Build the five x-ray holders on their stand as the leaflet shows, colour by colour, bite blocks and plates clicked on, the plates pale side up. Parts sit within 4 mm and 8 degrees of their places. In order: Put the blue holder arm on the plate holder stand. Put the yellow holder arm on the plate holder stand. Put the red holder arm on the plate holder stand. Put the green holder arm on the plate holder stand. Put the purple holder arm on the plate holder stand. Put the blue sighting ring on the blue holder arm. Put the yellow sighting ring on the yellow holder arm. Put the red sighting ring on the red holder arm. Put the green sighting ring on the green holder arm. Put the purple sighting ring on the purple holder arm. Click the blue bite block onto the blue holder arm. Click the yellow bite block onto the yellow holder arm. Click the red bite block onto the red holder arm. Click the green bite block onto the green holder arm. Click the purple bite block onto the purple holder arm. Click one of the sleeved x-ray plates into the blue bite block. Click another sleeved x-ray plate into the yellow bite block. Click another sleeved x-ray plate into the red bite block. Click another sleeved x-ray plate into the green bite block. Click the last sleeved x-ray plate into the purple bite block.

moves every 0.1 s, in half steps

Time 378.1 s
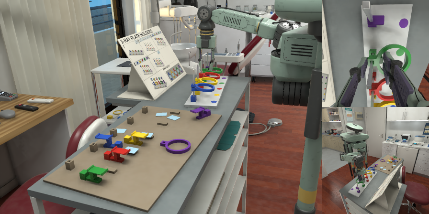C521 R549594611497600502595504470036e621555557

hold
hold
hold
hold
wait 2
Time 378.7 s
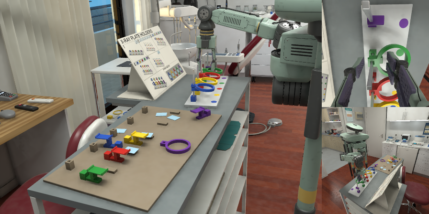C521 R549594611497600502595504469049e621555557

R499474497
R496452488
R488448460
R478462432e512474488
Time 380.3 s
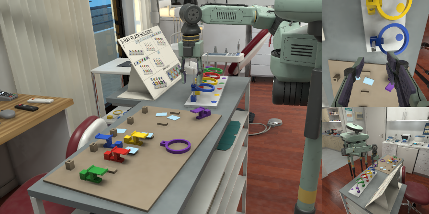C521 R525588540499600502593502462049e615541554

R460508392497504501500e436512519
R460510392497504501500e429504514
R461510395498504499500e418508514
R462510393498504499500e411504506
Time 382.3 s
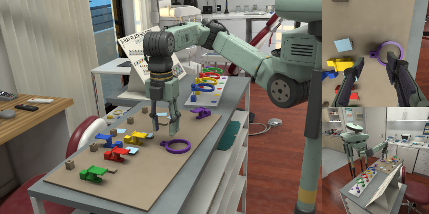C521 R499600462500600500589500455049e544545540

R500548500
R500546500500498500500e497514503
R500538500
R500524500
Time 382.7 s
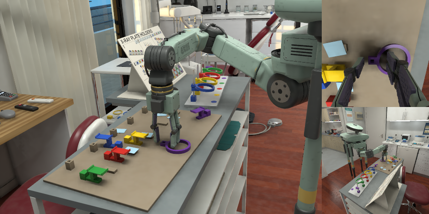C521 R499609462500600500589500455049e543549541

R500512500
hold
hold
R500500500500500500476
hold
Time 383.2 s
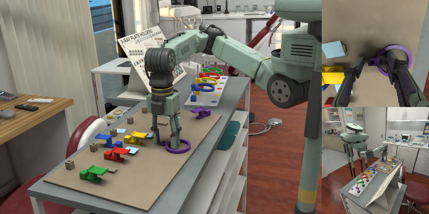C521 R499610463500600500589500455049e543550542

hold
hold
hold
hold
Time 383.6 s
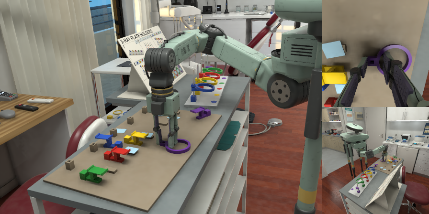C521 R499610462500600500589500455033e543550541

hold
R500500500500500500492
hold
hold
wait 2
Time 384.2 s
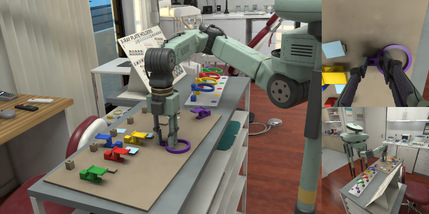C521 R499610463500600500589500455032e543550541

R506474507
R514450519
R529442545
R546450567e577488543
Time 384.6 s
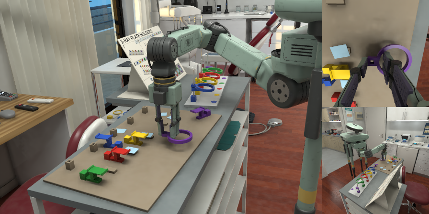C521 R502602467499600500589500455032e548548544

R556458584e596496551
R561468593501498498500e603508549
R561476593e604518546
R563478593501498498500
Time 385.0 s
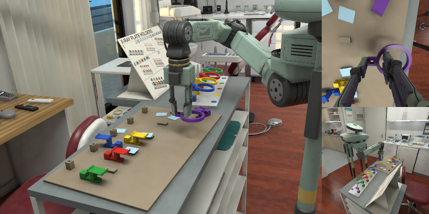C521 R514594485499600499590500456032e570549555

R563478593503496499500e618512530
R562480595503496499500e628498516
R562480595503496499500e633488503
R563480593e628494495
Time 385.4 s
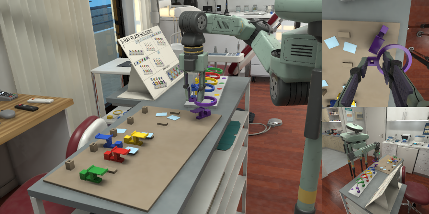C521 R526590505499600500591501459032e596550560

R561480593501496498500e625496487
R560480594500496500500e618494476
R556480595e610484466
R552478600503498499500e594488466
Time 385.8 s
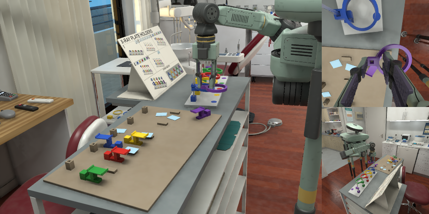C521 R539586525498600500592501461032e621549555

R546478602503496499500e578484463
R541480604502496501500e560494471
R535480608502496501500e546488474
R529480607e529482477
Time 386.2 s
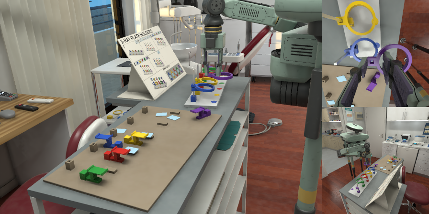C521 R547581547498600500593502463032e635548549

R522480609503498499500e511490489
R517478611502496501500e494502504
R510480610502496501500e485506511
R510480612e477504514
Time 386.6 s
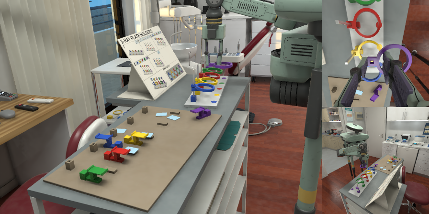C521 R551576570497600500594502466032e635547549

R510480612504496500500e470500516
R509480614e463496517
R509480614502496501500e456494516
R509480614e449494518
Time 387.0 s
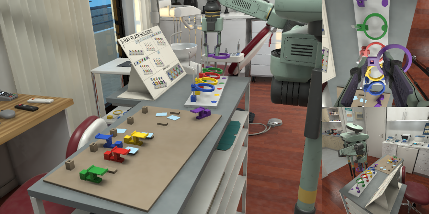C521 R554572594497600500595503468032e627546552

R507480613504498502500e440492518
R507480613504498500500e430488518
R507482613e415486517
R506486606e403486514
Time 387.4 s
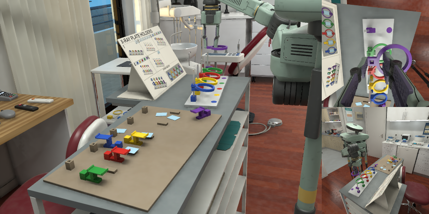C521 R556568617497600500595503469032e612544556

R503498586
R501508561
R500508532
R499504513
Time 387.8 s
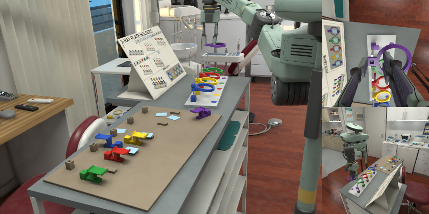C521 R556568630497600500595503469032e598544557

hold
hold
hold
hold
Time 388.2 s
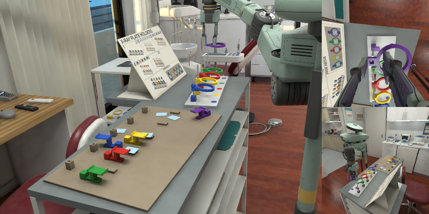C521 R556568631497600501595503469032e598544557

R496518498502500501500
R495534496504500502500
R499538497
R500528500
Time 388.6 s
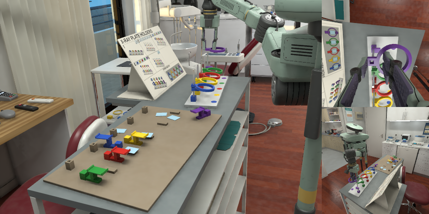C521 R556574630496600503595504469032e603547558

R497524501
R497528501
R500542500e520516504
R500552500
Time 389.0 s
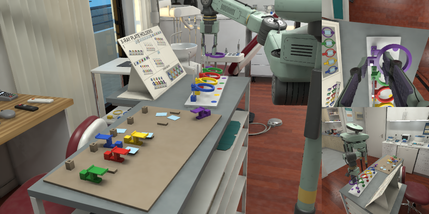C521 R556580631496600503595504469032e606550559

R497556501
R497556501
R497546501
R500532500
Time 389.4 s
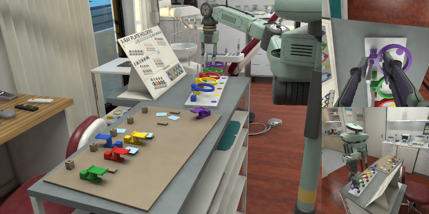C521 R555592631496600503595504469032e610557560

R500514500
R502506501
hold
hold
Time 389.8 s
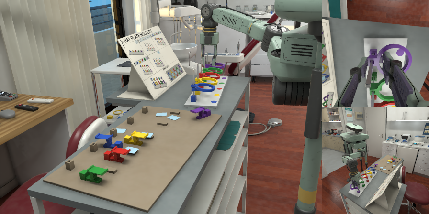C521 R555594631496600503595504469032e611558560

R500500500500500500517
hold
hold
hold
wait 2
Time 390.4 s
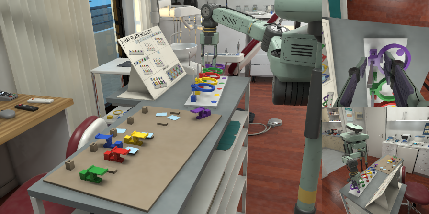C521 R555594631496600503595504469040e611558560

hold
hold
hold
hold
R500470500
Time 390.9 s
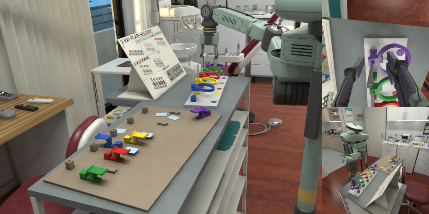C521 R555594631496600503595504469049e611558560

R498440495e483464493
R490416483500498500500e479450489
R481416473
R465426459500494500500
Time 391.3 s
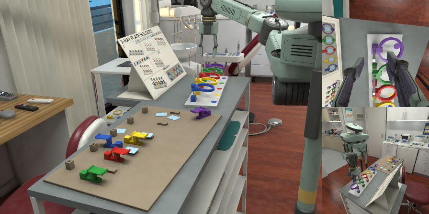C521 R553579628496600503595505470049e607549559

R453446446500492500500
R440470432500488500500e500484496
R428486422498482499500e497488497
R424500418498476499500e491496501
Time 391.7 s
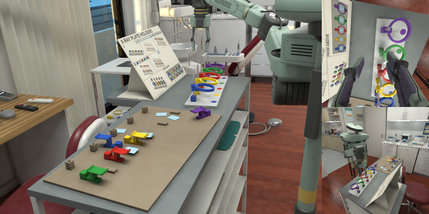C521 R541571614496600503598504479049e606545557

R422508416498474499500e486504503
R421514415498470499500e481508505
R422514418498468499479e474506504
R422514418498468499500e465506505
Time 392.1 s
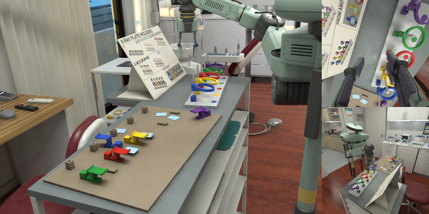C521 R525573596497600502600503500048e602546558

R421512415498468499500e459508505
R422512416498468499500e453506504
R424512416498470499500e452504502
R424514416500470500500e448504500
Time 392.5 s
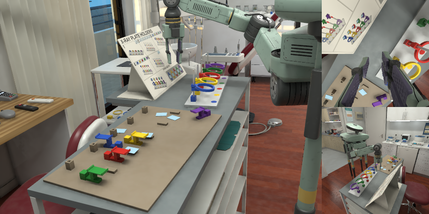C521 R509575578498600501597502522028e593547559

R426514413500468500500e444504498
R433512411498468499500e448502496
R437512407498470499500e446504495
R439514401500468500500e445504492
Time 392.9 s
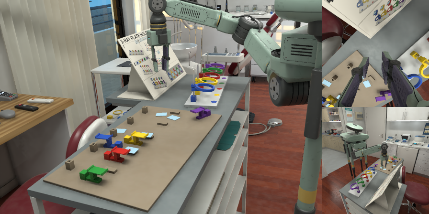C521 R495578559498600500590502544028e581547558

R445514399500468500500e446504490
R453512400500470500500e448504489
R457512395498470499500e447504487
R462512393498468499500e446504484
